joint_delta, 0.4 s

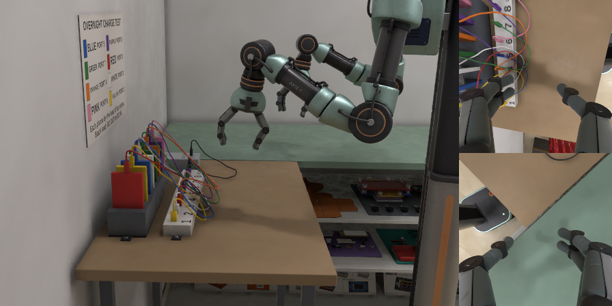R joints -7 21 127 27 -108 39, 387 -271 1050, 15 9 -98, 91 -41 10, 70, tips 0 -44 144, 12 43 146, -12 43 145. L joints 1 12 122 19 -110 22, 437 256 1061, 20 -9 -98, -96 -23 -18, 69, tips 0 44 145, 12 -43 147, -12 -43 147. Torso joints 908. Base. Camera 98 1517 1398, 27 -92 -27, -96 -28 1

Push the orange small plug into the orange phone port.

R501500498500500499501t500501500i500500500m500501501 L410593565588524676501t500500500i500500500m500500500 B500500500
